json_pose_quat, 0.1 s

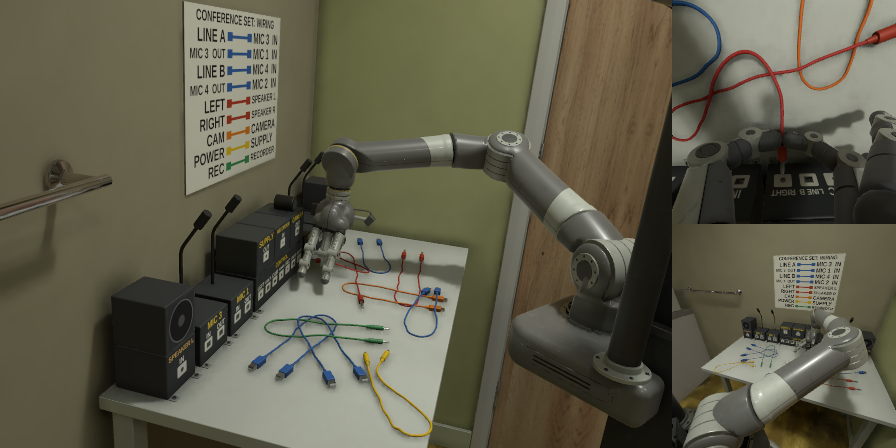R 664 220 34, 2 5 -100, -55 84 3, 0, tips 0 -15 158, 30 114 166, 0 8 159, -30 118 163. Camera -395 1060 574, 74 -60 -30, -61 -79 7
{"arm": {"position": [0.664, 0.220, 0.034], "rotation": [0.017, -0.284, 0.958, 0.022], "gripper": 0.000, "thumb": [0.000, -0.015, 0.158], "index": [0.030, 0.114, 0.166], "middle": [0.000, 0.008, 0.159], "ring": [-0.030, 0.118, 0.163]}}

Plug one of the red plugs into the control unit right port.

{"arm": {"position": [0.669, 0.224, 0.034], "rotation": [0.017, -0.282, 0.959, 0.022], "thumb": [0.000, -0.012, 0.156], "index": [0.030, 0.111, 0.168], "middle": [0.000, 0.005, 0.157], "ring": [-0.030, 0.117, 0.164]}}
